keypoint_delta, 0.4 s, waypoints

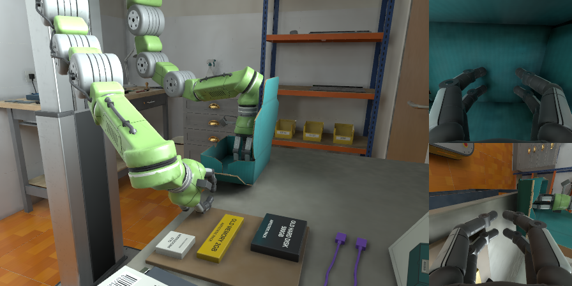R -23 302 655, 29 56 78, 20 -83 52, 7, tips 19 -12 147, 18 11 147, -18 12 147, -18 -11 146. L 106 321 949, 1 100 -1, 36 0 93, 49, tips 19 33 147, 18 -32 146, -18 -33 147, -18 33 146. Base. Camera 1189, 0 27 96, 100 -1 0

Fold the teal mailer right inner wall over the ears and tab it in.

R504499507499507495501497501t500496500i500505500m500504500r500495500 L500512501500501506495500498t500501501i500498502m500498501r500500500 B500500500
